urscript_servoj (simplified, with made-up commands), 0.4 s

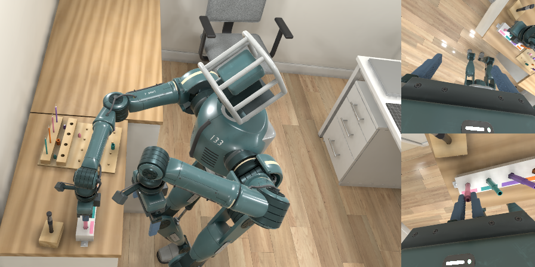R joints 86 3 -93 62 -92 85 -100, 531 21 121, 1 0 -100, -35 -94 0, 14. L joints 148 39 -125 83 -49 102 -145, 440 253 451, 0 0 -100, 0 -100 0, 110. Torso joints 401. Base. Camera 734 791 1428, -41 -55 -72, -89 42 19
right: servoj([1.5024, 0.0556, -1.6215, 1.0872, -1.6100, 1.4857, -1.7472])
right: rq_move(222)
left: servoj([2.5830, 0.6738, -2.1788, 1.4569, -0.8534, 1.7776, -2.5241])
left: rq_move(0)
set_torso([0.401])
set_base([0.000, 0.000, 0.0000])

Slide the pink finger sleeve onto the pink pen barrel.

right: servoj([1.4991, 0.0549, -1.6232, 1.0849, -1.6119, 1.4823, -1.7484])
right: rq_move(176)
